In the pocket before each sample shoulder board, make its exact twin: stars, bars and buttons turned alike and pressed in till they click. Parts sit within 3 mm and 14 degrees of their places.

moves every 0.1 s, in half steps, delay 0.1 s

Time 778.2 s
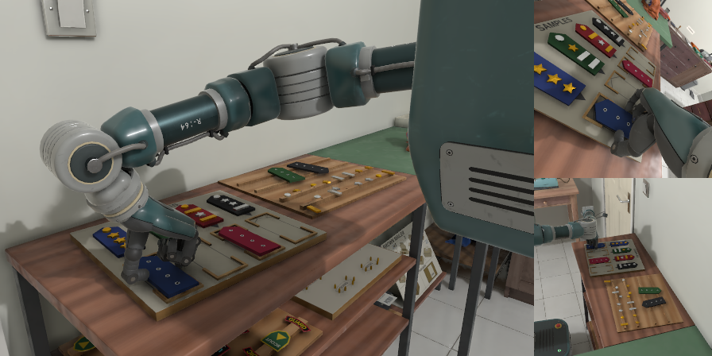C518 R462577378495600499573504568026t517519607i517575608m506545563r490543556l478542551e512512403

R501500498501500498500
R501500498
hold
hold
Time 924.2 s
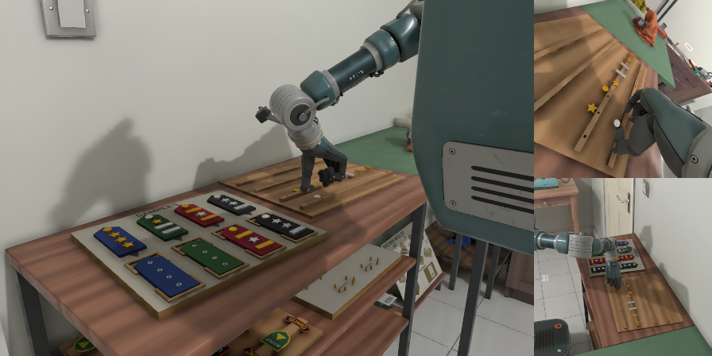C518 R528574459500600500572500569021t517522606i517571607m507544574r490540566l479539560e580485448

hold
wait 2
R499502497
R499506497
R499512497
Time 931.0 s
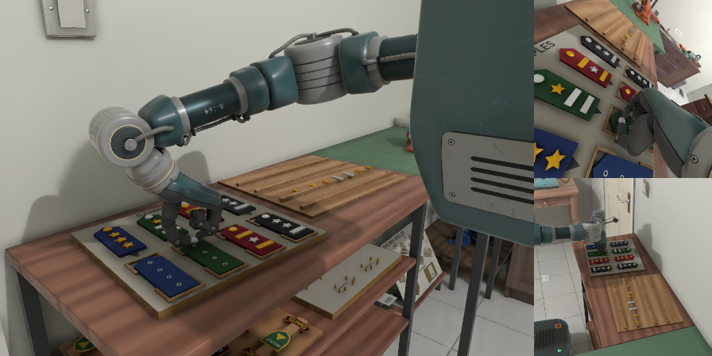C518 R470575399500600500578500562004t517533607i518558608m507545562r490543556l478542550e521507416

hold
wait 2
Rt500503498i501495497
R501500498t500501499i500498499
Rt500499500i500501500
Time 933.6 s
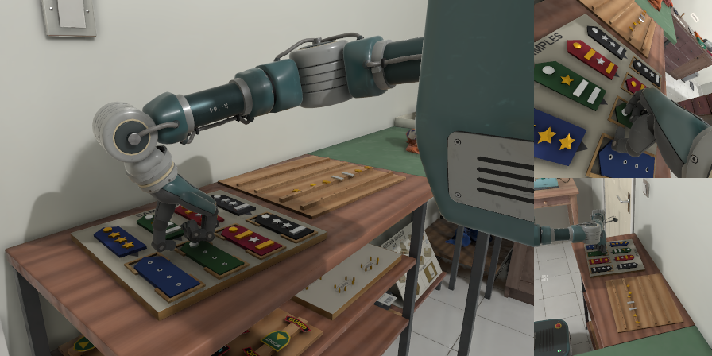C518 R466576396490599493578512561016t517524607i518567602m506543574r490540566l479539560e522509417

Ri498504508
Ri498505509
R494524494t499498500i497508510
R494506494i497509511
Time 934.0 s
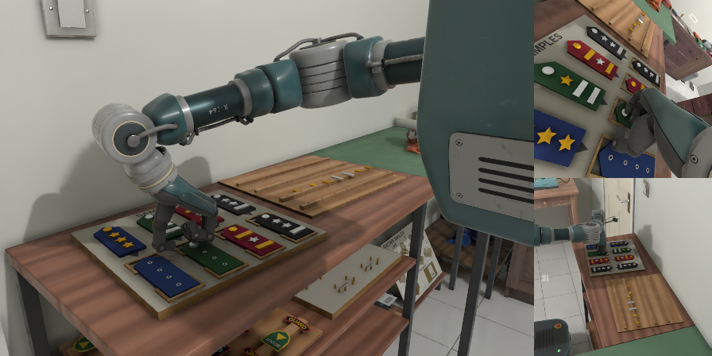C518 R466576396490599494578512562016t517524607i518567603m506543574r490540566l479539560e522510417

R496488495i497510511
R498486496i498509508
R502490497
R507490500
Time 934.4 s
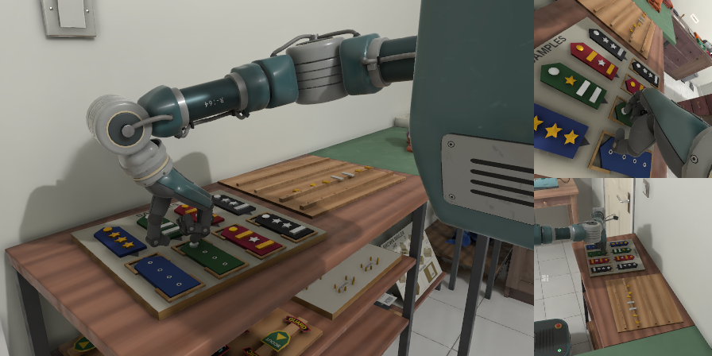C518 R465573395490599492578513562021t517522607i516573612m506543574r490540566l479539560e521508417

R511484505i499503500
R517480518i500499498e517476522
R528480531500498500500i501495495e522462530
R545486553501498498500i501495495e535446543
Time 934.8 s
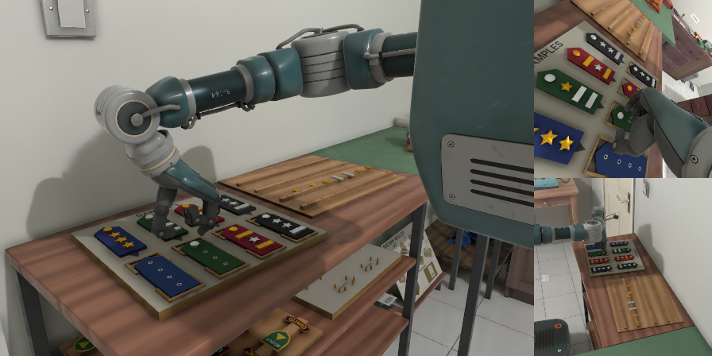C518 R467570398489599492577514562022t516522607i516576612m506543574r490540566l479539560e523505420

R560490567502498497500e550452549
R568494580502496497500e563474558
R571496583502496497500e570480555
R572502585503496495500e569466547
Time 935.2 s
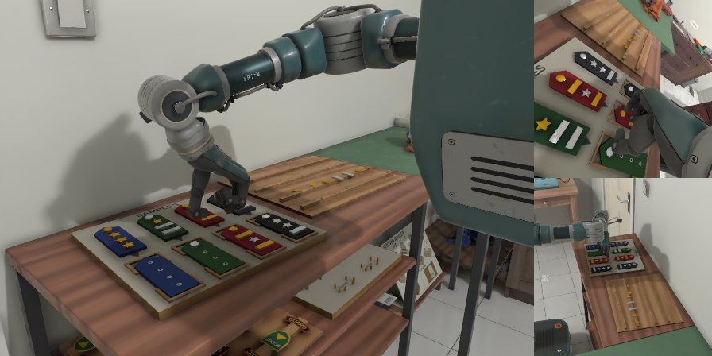C518 R480569413491599493576512564020t516522607i517571608m506543574r490540566l479539560e533496430

R572498585e566464541
R571498583504496498500e570478539
R571500583504496498500e574488536
R572500585503496495500e577488531
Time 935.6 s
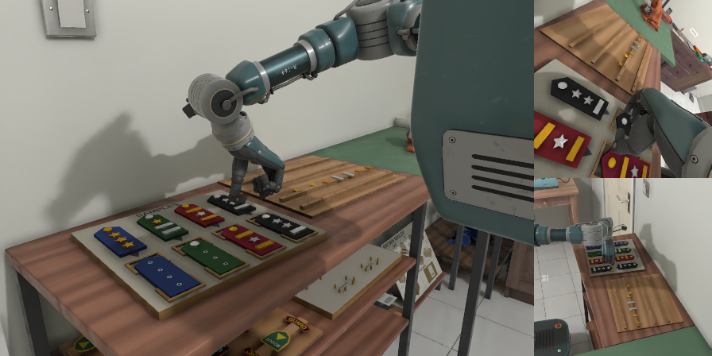C518 R495568431493600495575509566020t516522607i517571608m506543574r490540566l479539560e549490440

R571498583503498495500
R571498583505498496500
R572500582504496498500
R571502583504496498500
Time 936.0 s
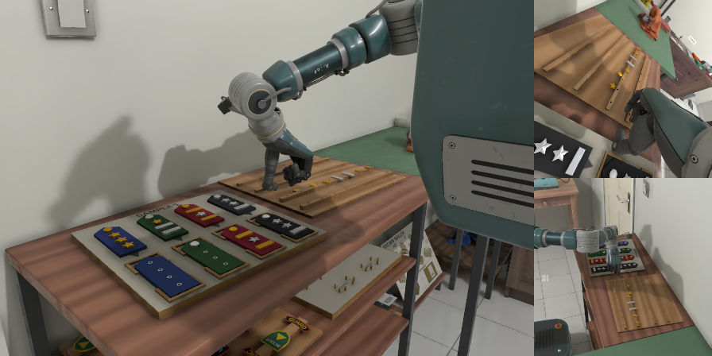C518 R512569451496600497573505568020t516522607i517571608m506543574r490540566l479539560e570488447

R571506583502496497500
R571508583505498496500
R572512582505498496500
R564512575504496498500
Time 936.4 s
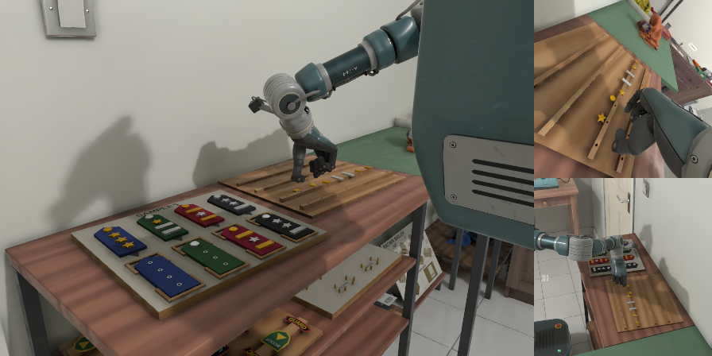C518 R525570467498600498572502570020t516522607i517571608m506543574r490540566l479539560e581488448

R555514564504496498500
R539512547
R528510531
R515506514
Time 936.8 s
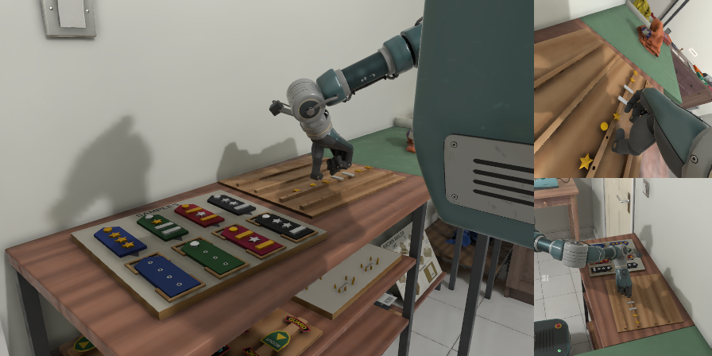C518 R535573480500600500570500571020t516522607i517571608m506543574r490540566l479539560e591489449

R505502503
hold
hold
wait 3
R499508497t501503500i501495500
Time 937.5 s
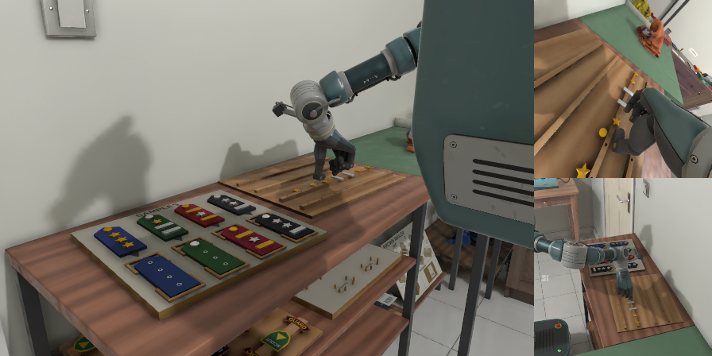C518 R537574482500600500570500571020t516522607i517571608m506543574r490540566l479539560e592490449

R498518499
R498518499t501503500i501495500
R499512497t500503500i500495500
Ri500495500
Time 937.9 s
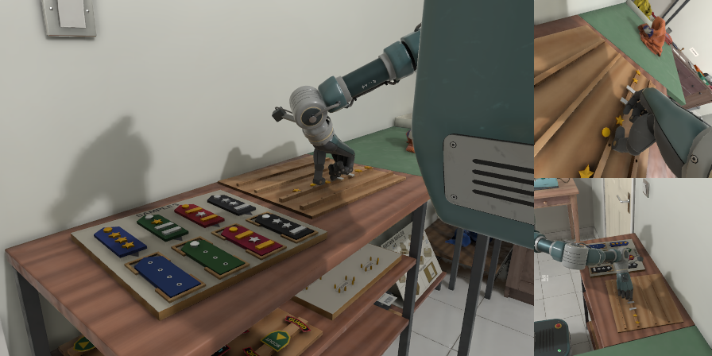C518 R536577482500600500570500571015t517525607i518566608m506543574r490540566l479539560e591491449

Rt500503500i500495500
Rt500503500i500495500
Rt500504500i500495500
Rt500504500i500495500
